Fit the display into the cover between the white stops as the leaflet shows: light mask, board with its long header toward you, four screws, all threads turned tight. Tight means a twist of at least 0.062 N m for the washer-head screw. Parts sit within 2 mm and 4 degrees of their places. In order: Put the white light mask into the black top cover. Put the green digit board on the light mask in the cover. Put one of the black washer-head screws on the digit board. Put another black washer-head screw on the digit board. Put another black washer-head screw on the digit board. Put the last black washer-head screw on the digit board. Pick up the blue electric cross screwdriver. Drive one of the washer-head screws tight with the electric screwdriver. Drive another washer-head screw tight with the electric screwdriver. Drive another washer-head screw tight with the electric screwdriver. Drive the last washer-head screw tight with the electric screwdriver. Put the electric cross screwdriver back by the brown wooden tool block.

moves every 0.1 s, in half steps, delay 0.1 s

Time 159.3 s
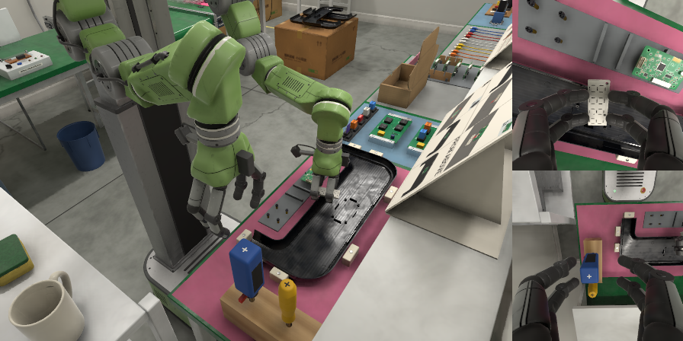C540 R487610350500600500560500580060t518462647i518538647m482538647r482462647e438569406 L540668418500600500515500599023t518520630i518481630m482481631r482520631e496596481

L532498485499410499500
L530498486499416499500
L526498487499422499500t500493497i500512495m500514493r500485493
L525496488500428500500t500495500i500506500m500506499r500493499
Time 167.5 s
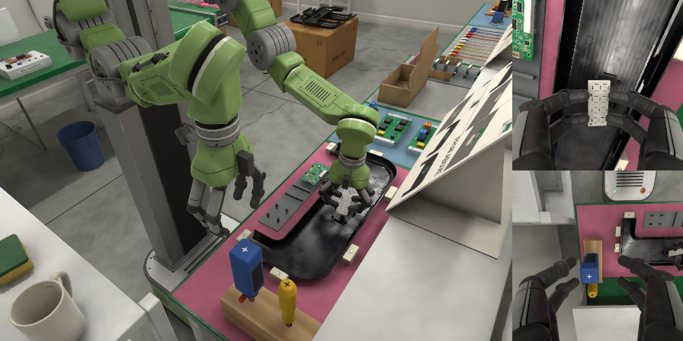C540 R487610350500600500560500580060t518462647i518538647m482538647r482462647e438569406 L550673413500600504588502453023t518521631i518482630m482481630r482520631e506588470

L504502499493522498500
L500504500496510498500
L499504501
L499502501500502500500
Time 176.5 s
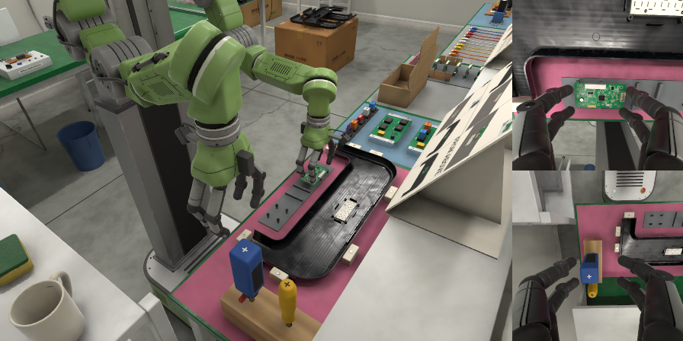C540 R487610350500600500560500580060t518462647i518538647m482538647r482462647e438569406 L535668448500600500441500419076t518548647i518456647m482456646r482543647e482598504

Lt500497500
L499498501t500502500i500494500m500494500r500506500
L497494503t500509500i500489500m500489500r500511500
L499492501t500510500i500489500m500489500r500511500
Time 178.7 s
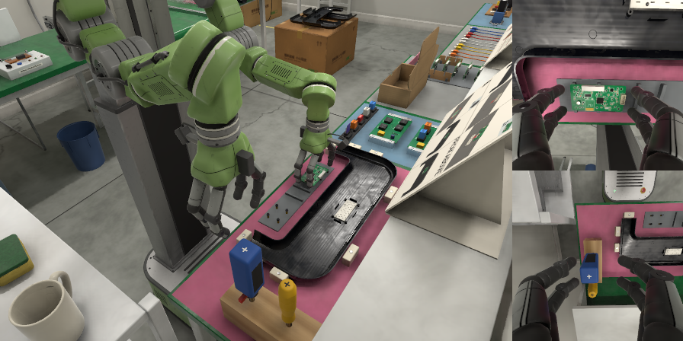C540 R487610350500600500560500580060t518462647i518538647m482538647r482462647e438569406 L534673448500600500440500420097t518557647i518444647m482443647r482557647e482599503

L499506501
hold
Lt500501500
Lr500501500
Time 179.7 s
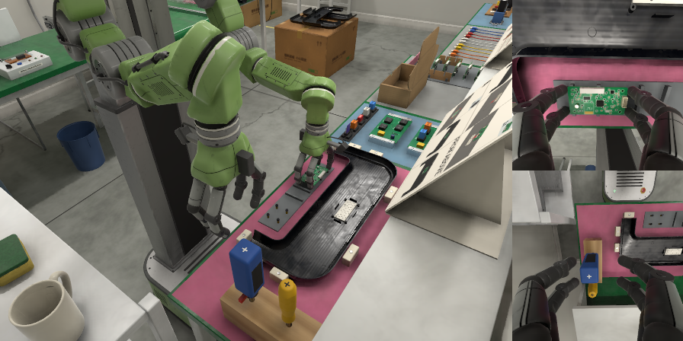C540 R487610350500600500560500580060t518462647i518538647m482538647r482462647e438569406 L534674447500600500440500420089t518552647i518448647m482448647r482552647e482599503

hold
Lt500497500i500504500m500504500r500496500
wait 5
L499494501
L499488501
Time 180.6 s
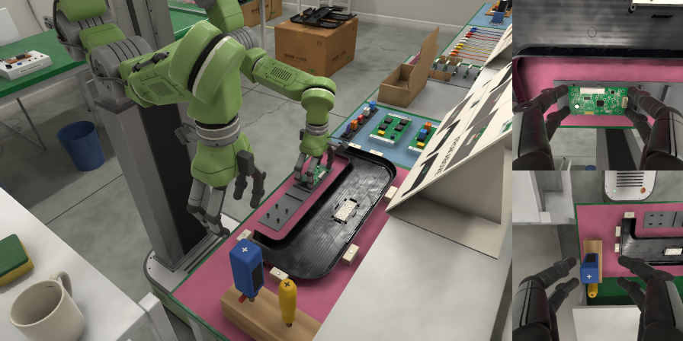C540 R487610350500600500560500580060t518462647i518538647m482538647r482462647e438569406 L534674447500600500440500420085t518551647i518449646m482449646r482551647e482599503

L499480501
L500474500
L501470499500498500500
L501472499500492500500
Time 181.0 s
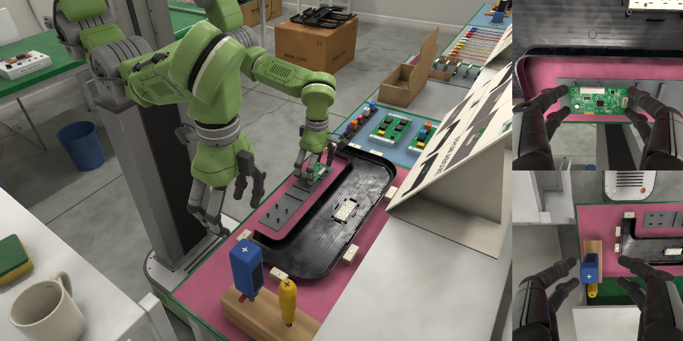C540 R487610350500600500560500580060t518462647i518538647m482538647r482462647e438569406 L534670447500600500440500420085t518551647i518449646m482449646r482551647e482598504

L503478494500480500500
L505484490500468500500
L506490483501456499500
L508496479500446500500
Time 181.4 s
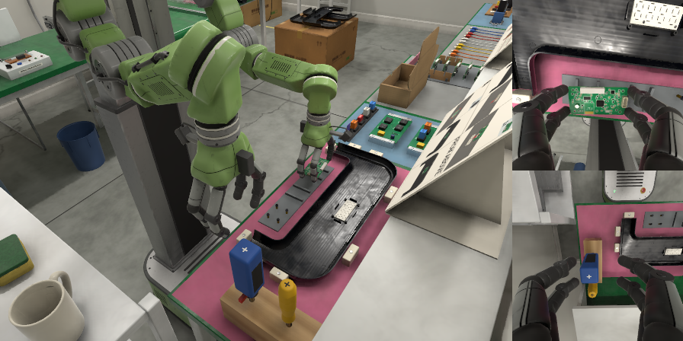C540 R487610350500600500560500580060t518462647i518538647m482538647r482462647e438569406 L535665445500600500455500411085t518551647i518449646m482449646r482551647e483598502

L511498476500438500500
L514498474500428500500
L513498469500420500500
L514498468500414500500
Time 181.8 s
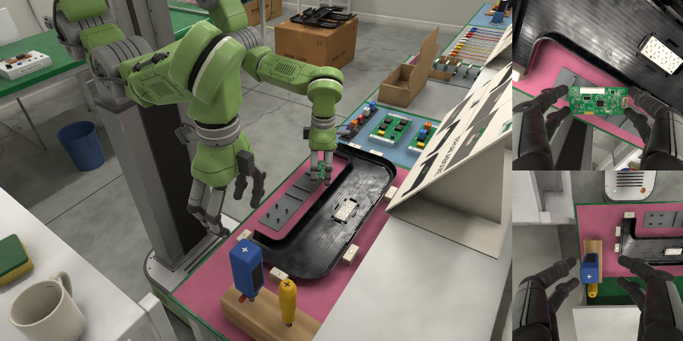C540 R487610350500600500560500580060t518462647i518538647m482538647r482462647e438569406 L538665440500600501503500400085t518551647i518449646m482449646r482551647e488598497

L514500468500410500500
L516498464499406499500
L516498464499404499500
L516498464499402499500
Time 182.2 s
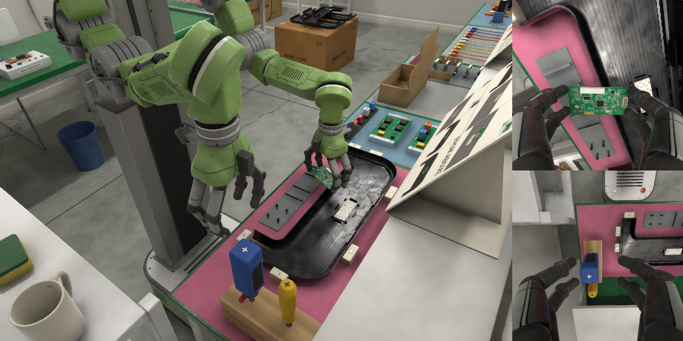C540 R487610350500600500560500580060t518462647i518538647m482538647r482462647e438569406 L542665432500600501566500425085t518551647i518449646m482450646r482551647e493597490

L516498464499402499500
L516498464499404499500
L516498467500406500500
L516498467500410500500
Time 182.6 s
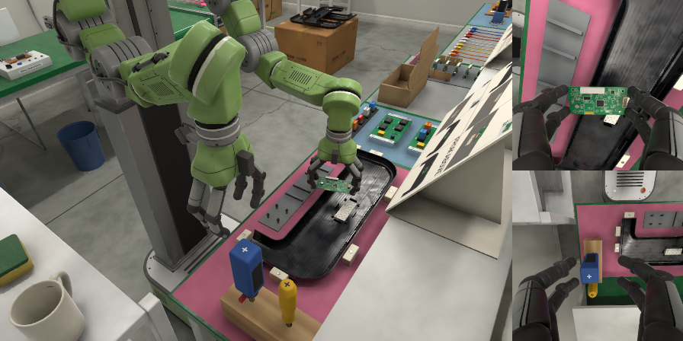C540 R487610350500600500560500580060t518462647i518538647m482538647r482462647e438569406 L545666424500600501599500487085t518551647i518449646m482450646r482551647e498595483

L514498468499414499500
L514498471499420499500
L513498475497428500500
L510496478497436500500
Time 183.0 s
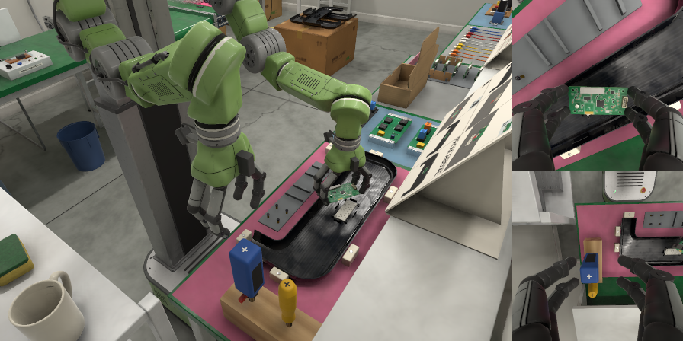C540 R487610350500600500560500580060t518462647i518538647m482538647r482462647e438569406 L549666417500600501588500547085t518551647i518449646m482450646r482551647e502592477

L508498482500446500500
L508498485500456500500
L505498490500470500500
L502498496499482499500
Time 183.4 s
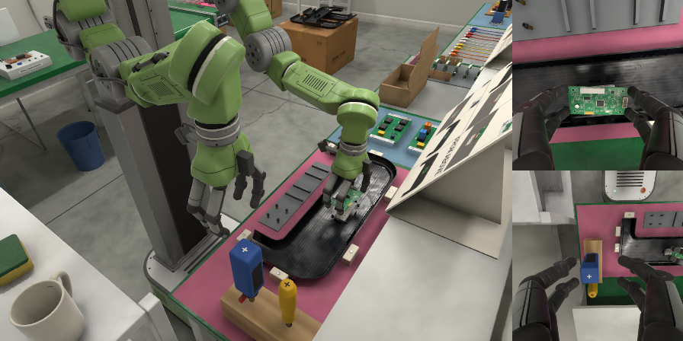C540 R487610350500600500560500580060t518462647i518538647m482538647r482462647e438569406 L551666413500600501564500577085t518551647i518449646m482450646r482551647e504590473

L500498500499492499500
L499498501
hold
hold
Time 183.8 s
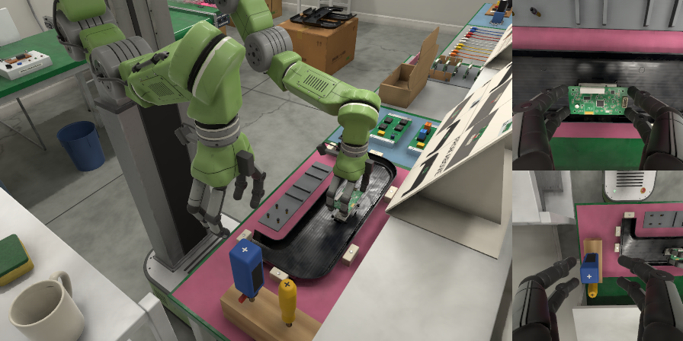C540 R487610350500600500560500580060t518462647i518538647m482538647r482462647e438569406 L551665412500600500560500580085t518551647i518449646m482450646r482551647e504590473

hold
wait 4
L497502503
L497506503500498500500
L499512501
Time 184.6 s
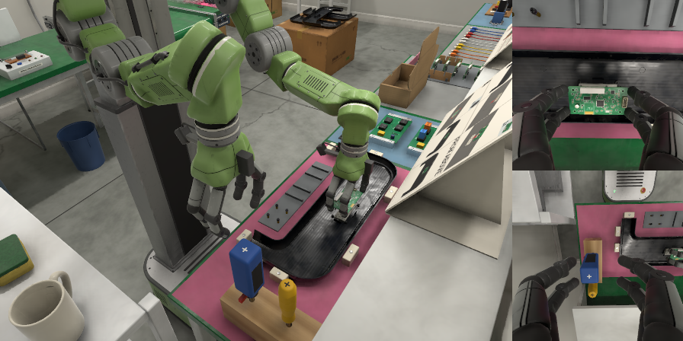C540 R487610350500600500560500580060t518462647i518538647m482538647r482462647e438569406 L550666412500600500560500580085t518551647i518449646m482450646r482551647e504590473

L501516501
L500518503
L500518503
L497520503
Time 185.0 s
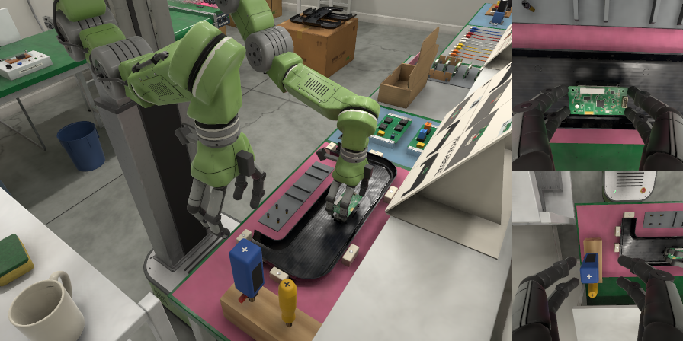C540 R487610350500600500560500580060t518462647i518538647m482538647r482462647e438569406 L551670412500600500560500580085t518551647i518449646m482450646r482551647e505590472

L499518501
L499514501
L500510503
L500508503
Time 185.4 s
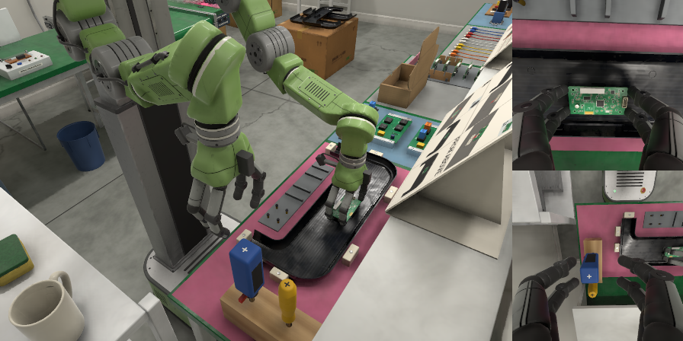C540 R487610350500600500560500580060t518462647i518538647m482538647r482462647e438569406 L551674412500600500560500580085t518551647i518449646m482450646r482551647e505590471

L500504503
hold
L499500501
hold
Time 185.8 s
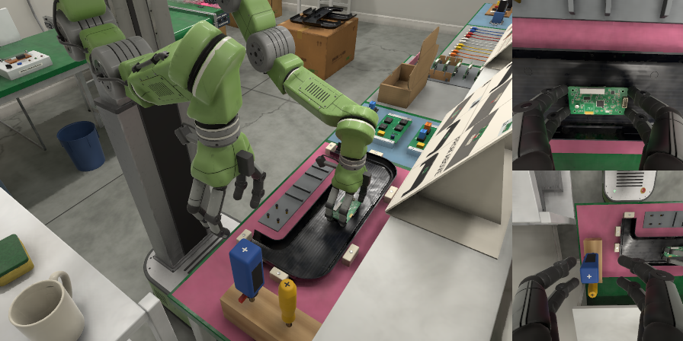C540 R487610350500600500560500580060t518462647i518538647m482538647r482462647e438569406 L551675412500600500559500580085t518551647i518450646m482450646r482551647e506589471

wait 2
Lt500499500i500501500m500502500r500498500
L500498503t500499500i500500501m500500501r500500501
L500496503t500501500i500499500m500499500r500501500
L499494501t500502500i500498500m500498500r500502500
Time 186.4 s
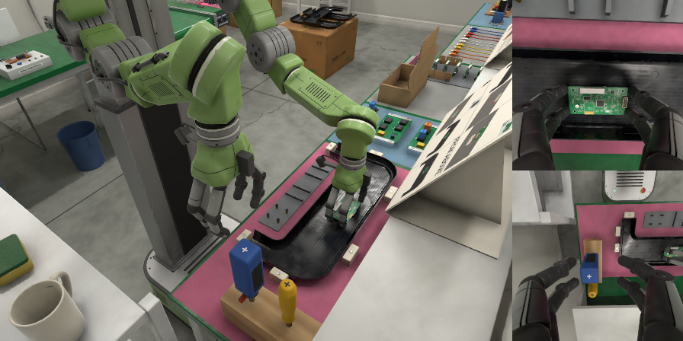C540 R487610350500600500560500580060t518462647i518538647m482538647r482462647e438569406 L551675412500600500559500580086t518551647i518448647m482449647r482552647e506589471

L499490501t500503500i500498500m500498500r500503500
L500484503t500503500i500497500m500497500r500503500
L500476503t500504500i500495500m500495500r500504500
L497470503
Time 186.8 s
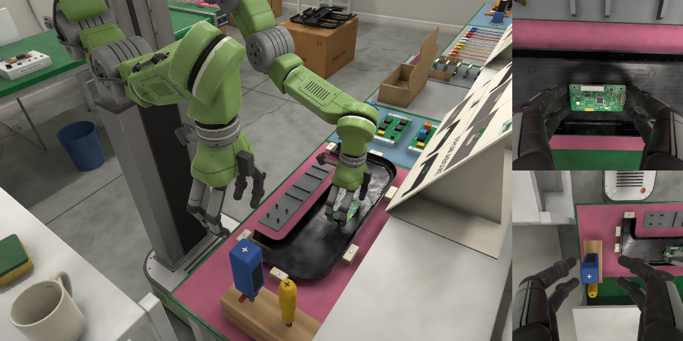C540 R487610350500600500560500580060t518462647i518538647m482538647r482462647e438569406 L551672412500600500559500580093t518555647i518446647m482446647r482555647e505590472

L499466501
L500468503
L500474503
L499482501
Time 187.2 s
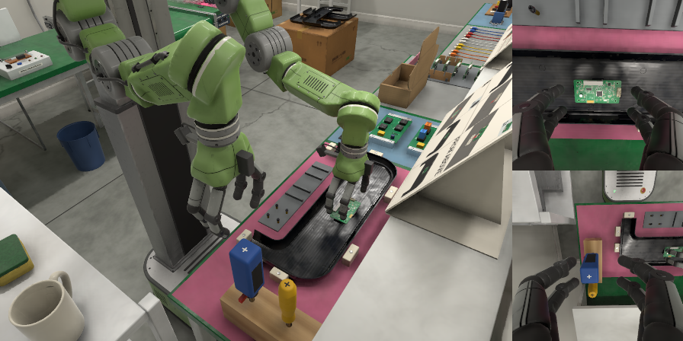C540 R487610350500600500560500580060t518462647i518538647m482538647r482462647e438569406 L551665412501600500559500580097t518557647i518443647m482443647r482556647e504590473

L499490501
hold
hold
hold
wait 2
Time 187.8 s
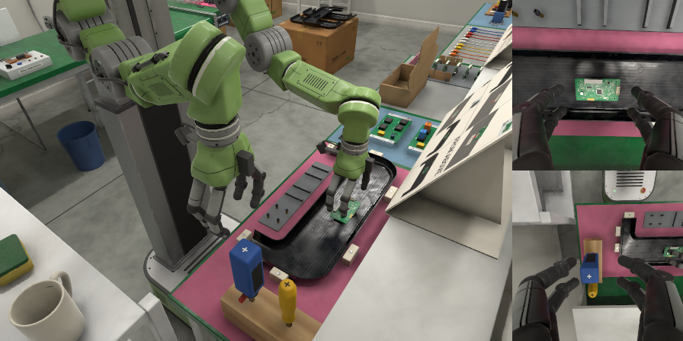C540 R487610350500600500560500580060t518462647i518538647m482538647r482462647e438569406 L551664412500600500559500580097t518557647i518443647m482443647r482556647e504590473

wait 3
L493500504t500493500i500505500m500505500r500496500
L486498505t500487499i500510500m500511500r500490500
L476498506t500487498i500512500m500512500r500489500
L466498507i500512496m500512496r500488497
L456500511i500512491m500512490r500488491
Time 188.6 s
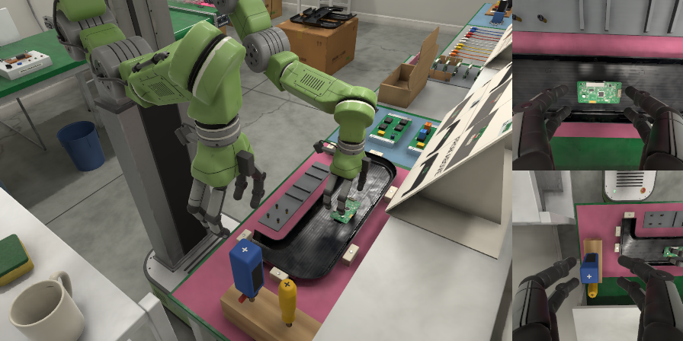C540 R487610350500600500560500580060t518462647i518538647m482538647r482462647e438569406 L547664413500600500559500580075t518544646i518453647m482453646r482547647e501592475

L447498510t500498498i500513486m500513485r500488486
L440500511t500496495i500511488m500511488r500489487
L437500511t500493490i500510492m500510493r500490492
L436500512t500488488i500510497m500510498r500490497
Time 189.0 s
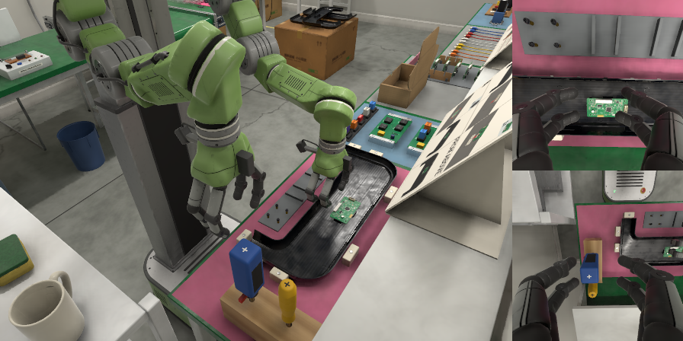C540 R487610350500600500560500580060t518462647i518538647m482538647r482462647e438569406 L535664414501600500559499580054t518540642i518469633m482469632r482532633e493596481

L433500512t500490491i500509499m500511499r500491499
L430500512t500493495i500512500m500513500r500488500
L430500512t500495499i500507500m500505500r500489500
L434498511t500495500i500505500m500505500r500494500
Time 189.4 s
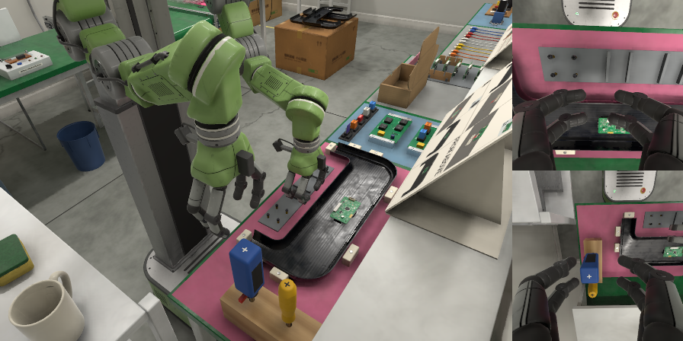C540 R487610350500600500560500580060t518462647i518538647m482538647r482462647e438569406 L521664417501600500559499580031t518528631i518480631m482482631r482520631e486599487

L440498511t500495499i500504499m500503499r500496499
L446500511t500493499
L451502509t500494500m500502500
L461506508t500494500
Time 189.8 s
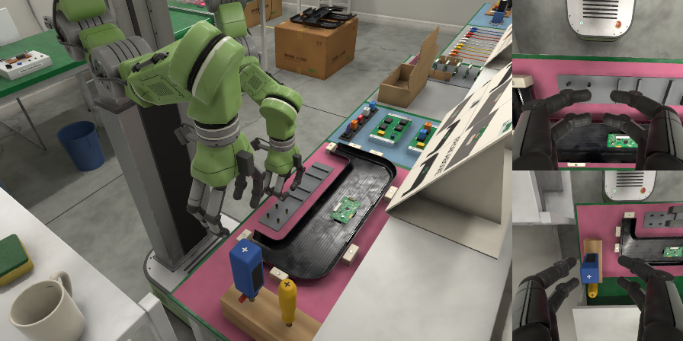C540 R487610350500600500560500580060t518462647i518538647m482538647r482462647e438569406 L508664419501600500559499580020t518521630i518485630m482485630r482515631e482600492

L469512507t500495500i500501500
L480520505t500499499m500502499r500498499
L490524504t500499499i500503499m500503499r500497499
L497522503i500501500m500501500r500499500
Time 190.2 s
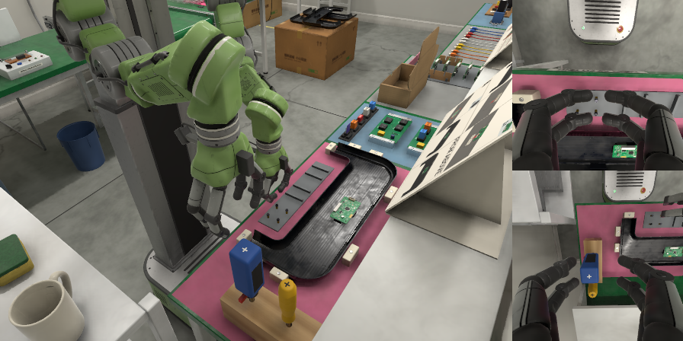C540 R487610350500600500560500580060t518462647i518538647m482538647r482462647e438569406 L502668420501600500559499580014t518516630i518486630m482486630r482514630e481601494

L500518503t500498499i500502499m500502499r500498499
L500512503t500498501i500499501m500498501r500502501
hold
L499500501r500502501
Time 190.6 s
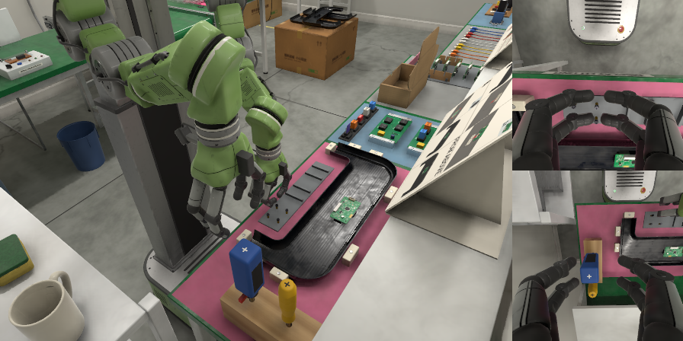C540 R487610350500600500560500580060t518462647i518538647m482538647r482462647e438569406 L502671420500600500559500580011t518515630i518487630m482487630r482513630e481601494

Lm500499500
hold
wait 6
L500506503
L499514501499502501500
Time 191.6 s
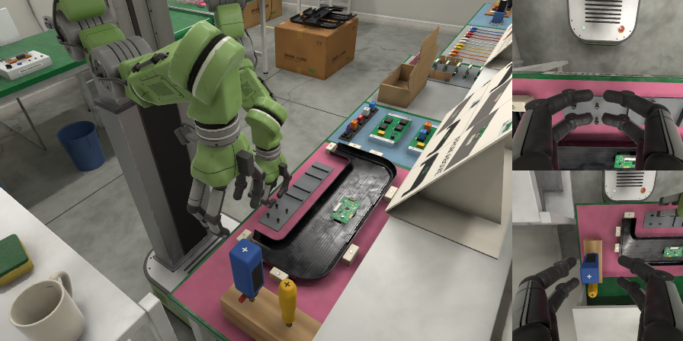C540 R487610350500600500560500580060t518462647i518538647m482538647r482462647e438569406 L502671420500600500559500580012t518514631i518486631m482486631r482514631e481601494

L499518501
L500518500
L501512501
L500506503
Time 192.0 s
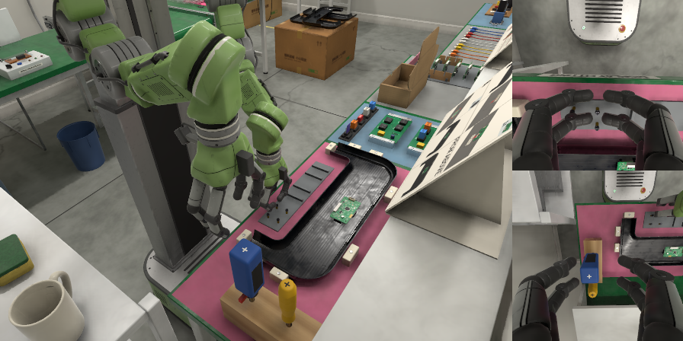C540 R487610350500600500560500580060t518462647i518538647m482538647r482462647e438569406 L502675419500600500560500580012t518514631i518486631m482486631r482514631e481602493

hold
hold
hold
Lt500495500i500505500m500505500r500495500
hold
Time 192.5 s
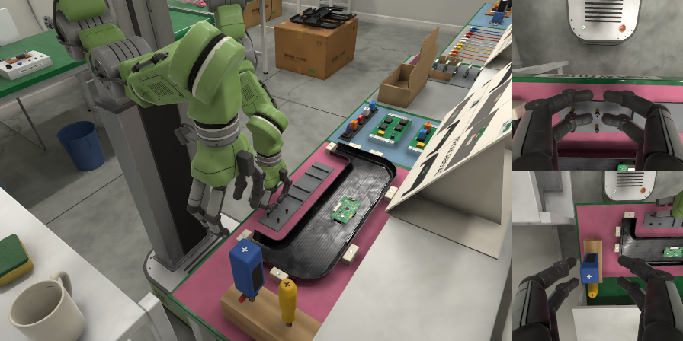C540 R487610350500600500560500580060t518462647i518538647m482538647r482462647e438569406 L502676420500600500560500580011t518514631i518486631m482486631r482514631e481602493

Lt500495500i500505500m500505500r500495500
Lt500496500i500505500m500505500r500495500
Lt500496500i500505500m500505500r500495500
Lt500496500m500501500r500499500
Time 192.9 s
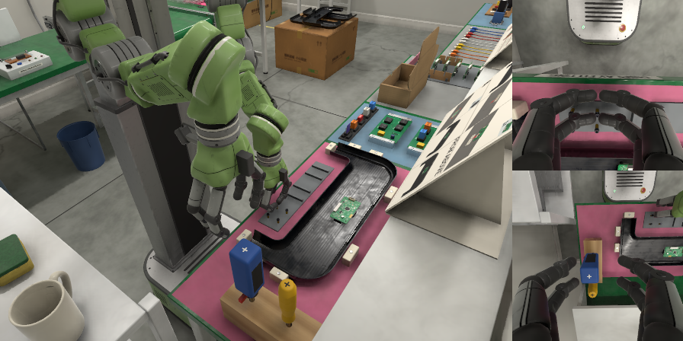C540 R487610350500600500560500580060t518462647i518538647m482538647r482462647e438569406 L502676419500600500560500580000t518508631i518492631m482491631r482509631e481602493

Lt500500499i500502498m500502498r500498498
Lt500500498i500503497m500504497r500496497
L499498501
L499494501
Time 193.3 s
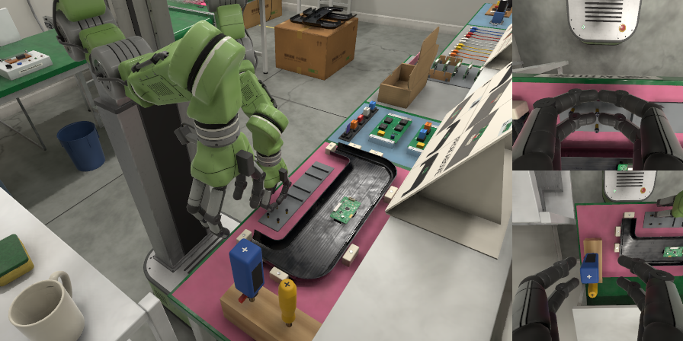C540 R487610350500600500560500580060t518462647i518538647m482538647r482462647e438569406 L502676420500600500560500580000t518508630i518494630m482491631r482509631e481602493

L500488503i500502499
L500482503
L506478500
L519478494
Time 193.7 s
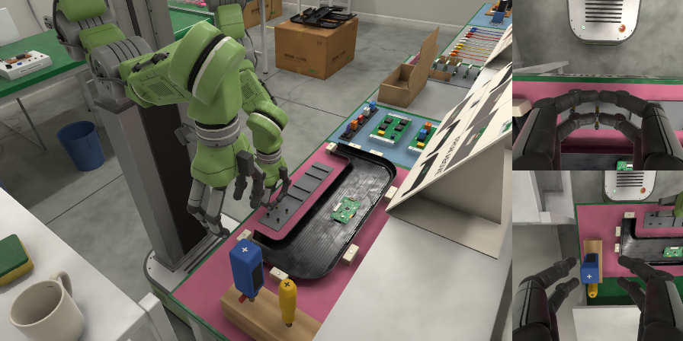C540 R487610350500600500560500580060t518462647i518538647m482538647r482462647e438569406 L502673420500600500560501580000t518508630i518494630m482491631r482509631e481601494

L536480489
L552484483
L565488479
L578492476
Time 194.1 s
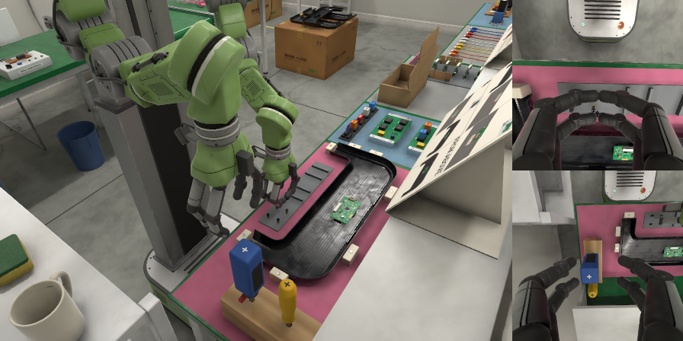C540 R487610350500600500560500580060t518462647i518538647m482538647r482462647e438569406 L511669416499600500560501580000t518508630i518494630m482491631r482509631e485600487

L586498473
L588498472
L585498472
L579498474
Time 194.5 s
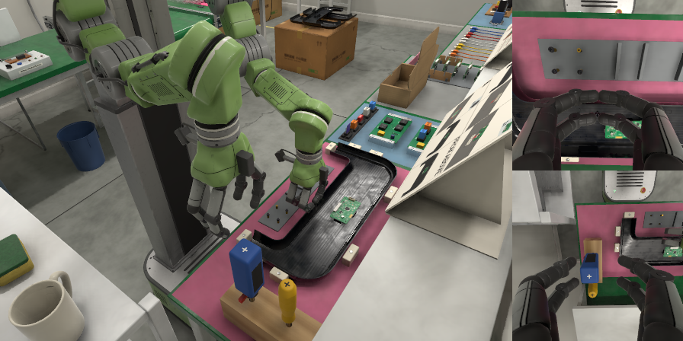C540 R487610350500600500560500580060t518462647i518538647m482538647r482462647e438569406 L530669410499600500560501580000t518508630i518494630m482491631r482509631e495594476

L569500478
L556502484
L537506491
L520510495
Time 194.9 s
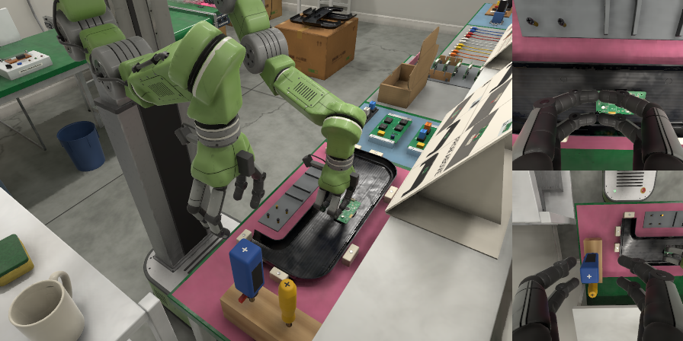C540 R487610350500600500560500580060t518462647i518538647m482538647r482462647e438569406 L544670405499600500560500580000t518508630i518494630m482491631r482509631e504588468

L506512500
L500512503
L499512501
L499512501
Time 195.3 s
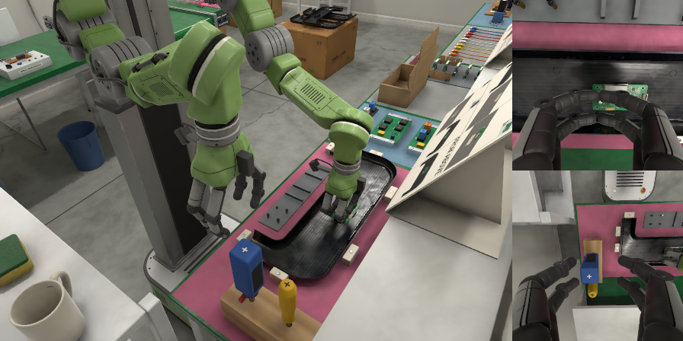C540 R487610350500600500560500580060t518462647i518538647m482538647r482462647e438569406 L545673405500600500560500580000t518508630i518494630m482491631r482509631e505587466

L499510501
L499506501
L500506503
hold
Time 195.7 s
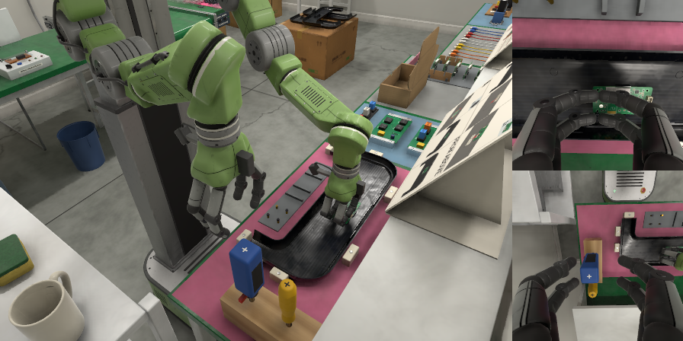C540 R487610350500600500560500580060t518462647i518538647m482538647r482462647e438569406 L545675404500600500560500580000t518508630i518494630m482491631r482509631e505587466

L500500503500498500500
hold
hold
hold
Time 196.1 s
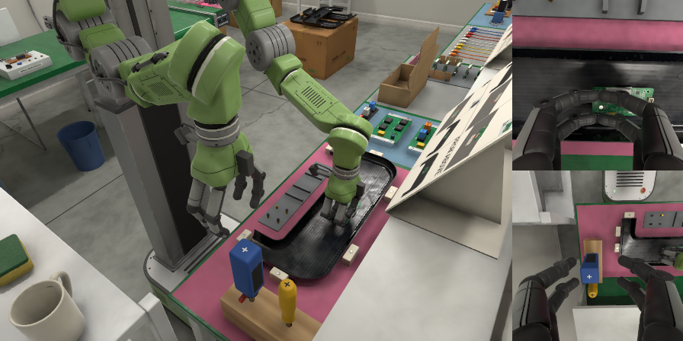C540 R487610350500600500560500580060t518462647i518538647m482538647r482462647e438569406 L545676405500600500560500580000t518508630i518494630m482491631r482509631e505586465

Li500501499m500503498r500497498
Lt500502500i500497500m500500499r500500499
Lt500505501i500493501m500496500r500504500
Lt500506501i500492501m500495500r500505500
hold
L497498503i500497500
